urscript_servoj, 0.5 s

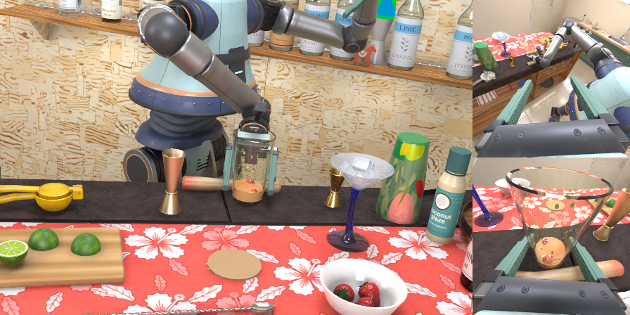R joints 105 47 -138 115 -147 98 138, 480 -412 44, 50 -76 -42, -84 -55 0, 80. L joints 71 39 -21 110 -60 88 5, 352 83 353, -5 -89 -45, -94 -11 32, 80. Torso joints 395. Camera 1097 -1381 576, -52 77 -38, 80 59 10
servoj([1.8383, 0.8162, -2.4051, 2.0148, -2.5587, 1.7124, 2.4069]) # right
rq_move(0) # right
servoj([1.2371, 0.6763, -0.3633, 1.9129, -1.0499, 1.5422, 0.0955]) # left
rq_move(0) # left
set_torso([0.395])

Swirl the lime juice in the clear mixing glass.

servoj([1.8383, 0.8157, -2.4053, 2.0139, -2.5586, 1.7118, 2.4072]) # right
rq_move(67) # right
